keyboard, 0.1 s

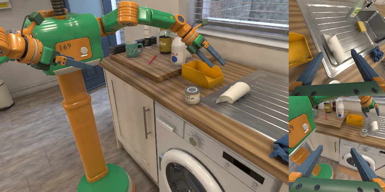R -220 201 583, 48 51 71, 79 10 -60, 80. L 274 303 761, 69 70 -20, 19 -44 -88, 80. Camera 457, -3 50 87, 100 7 0

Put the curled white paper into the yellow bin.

L> d10 f9 s7 k1 q3 j1
